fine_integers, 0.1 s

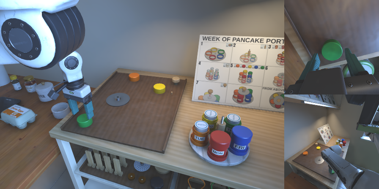R 552 163 62, 1 0 -100, -12 -99 0, 66. Base. Camera 51 -287 531, 79 31 -54, 33 -94 -5
55189,16266,6223,-31355,1847,-88,6593,0,0,0

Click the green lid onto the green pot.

55200,16276,5793,-31352,1850,-89,7193,25,-1,-1
